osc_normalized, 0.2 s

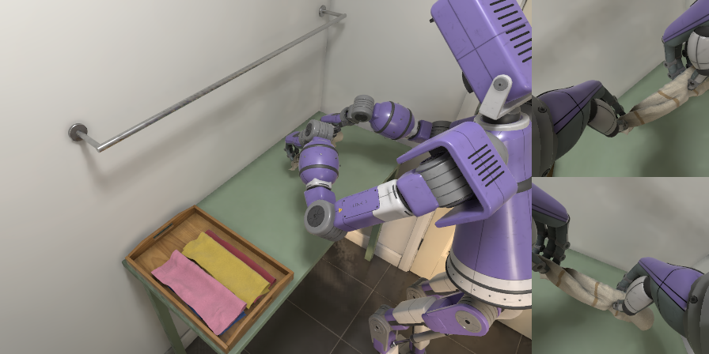R 584 -24 141, 9 9 -99, 100 -1 8, 9, tips 13 34 124, 22 58 126, 4 58 127, -12 50 122. L 575 118 141, 8 -8 -99, -100 1 -9, 1, tips 17 -39 123, 21 -58 126, 3 -53 125, -12 -49 121. Base. Camera -176 812 972, 60 -43 -68, -60 -80 -2

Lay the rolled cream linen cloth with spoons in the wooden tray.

[0.000, 0.000, 0.000, 0.000, 0.000, 0.000, 1.00, 0.000, 0.000, 0.000, 0.000, 0.000, 0.000, 0.000, 0.000, 0.000, 0.000, 0.000, 0.000, 0.000, 0.000, 0.000, 0.000, 0.000, 0.000, 1.00, 0.000, 0.000, 0.000, 0.000, 0.000, 0.000, 0.000, 0.000, 0.000, 0.000, 0.000, 0.000, 0.002, 0.054, 0.005]
